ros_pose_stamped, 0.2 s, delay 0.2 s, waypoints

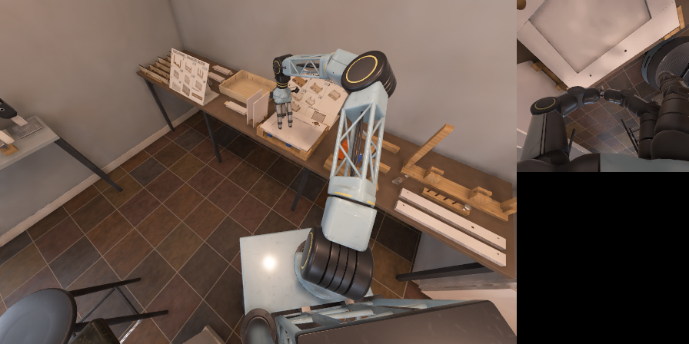R 877 -49 208, -6 -1 -100, -99 -13 6, 5, tips 0 -17 158, 30 100 174, 0 11 159, -30 99 174. Base. Head -8 56. Camera 11 195 922, 56 -7 -83, -13 -99 0
pose: {position: {x: 0.8774, y: -0.0485, z: 0.2078}, orientation: {x: 0.750, y: -0.660, z: -0.018, w: 0.022}}
gripper: {position: 0.0047}
thumb: {thumb_x: 0.0000, thumb_y: -0.0167, thumb_z: 0.1580}
index: {index_x: 0.0303, index_y: 0.1002, index_z: 0.1737}
middle: {middle_x: 0.0000, middle_y: 0.0113, middle_z: 0.1594}
ring: {ring_x: -0.0303, ring_y: 0.0994, ring_z: 0.1736}
base: {forward: 0.0000, left: 0.0000, turn_left: 0.000}
head: {pan: -0.133, tilt: 0.976}

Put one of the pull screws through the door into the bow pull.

pose: {position: {x: 0.9003, y: -0.0249, z: 0.1337}, orientation: {x: 0.705, y: -0.709, z: -0.014, w: 0.022}}
gripper: {position: 0.0000}
thumb: {thumb_x: 0.0000, thumb_y: -0.0145, thumb_z: 0.1563}
index: {index_x: 0.0303, index_y: 0.1007, index_z: 0.1730}
middle: {middle_x: 0.0000, middle_y: 0.0069, middle_z: 0.1574}
ring: {ring_x: -0.0303, ring_y: 0.0995, ring_z: 0.1735}
